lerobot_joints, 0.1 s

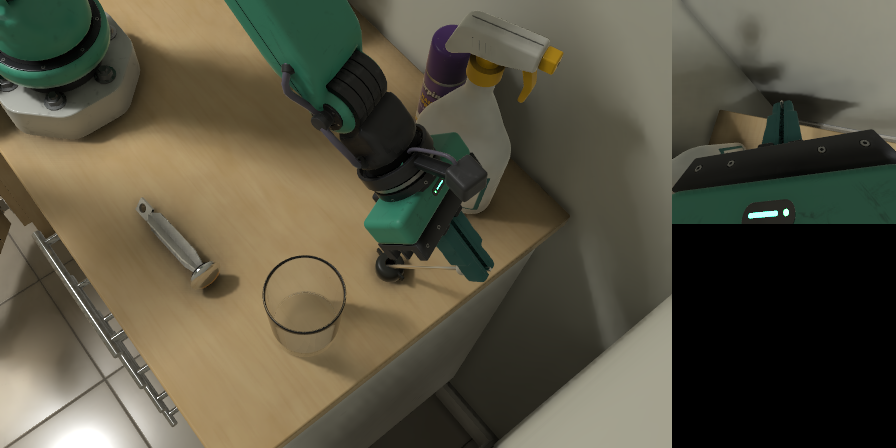R joints -19 24 119 -7 -2, 514 181 109, 66 23 -71, 36 -93 3, 3. Camera 641 -111 743, -34 30 -89, 62 78 3
{"j1.pos": -19.4, "j2.pos": 23.6, "j3.pos": 119.1, "j4.pos": -7.2, "j5.pos": -2.4, "grip.pos": 2}

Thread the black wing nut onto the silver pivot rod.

{"j1.pos": -19.5, "j2.pos": 28.4, "j3.pos": 108.7, "j4.pos": 9.8, "j5.pos": -4.5, "grip.pos": 0}
